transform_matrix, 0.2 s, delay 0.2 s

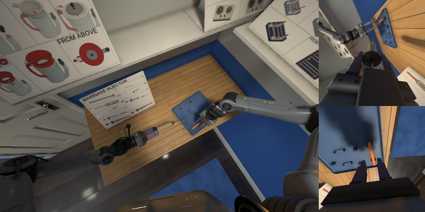R 350 -320 89, -9 19 -98, -91 -42 0, 32. L 323 3 185, 30 -94 -18, 47 31 -83, 52. Base. Head -9 69. Camera 215 -8 873, 36 -5 -93, -15 -99 0
right matrix: 0.414 -0.906 -0.090 0.350 -0.886 -0.424 0.187 -0.320 -0.208 0.002 -0.978 0.089; gripper: 0.032
left matrix: -0.831 0.468 0.299 0.323 -0.164 0.308 -0.937 0.003 -0.531 -0.828 -0.180 0.185; gripper: 0.052
base: 0.000 0.000 0.000
head: -0.149 1.202

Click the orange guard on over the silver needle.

right matrix: 0.421 -0.903 -0.084 0.350 -0.885 -0.429 0.179 -0.322 -0.198 -0.001 -0.980 0.075
left matrix: -0.953 -0.021 0.301 0.323 -0.300 0.179 -0.937 0.003 -0.034 -0.984 -0.177 0.185; gripper: 0.043
head: -0.148 1.201
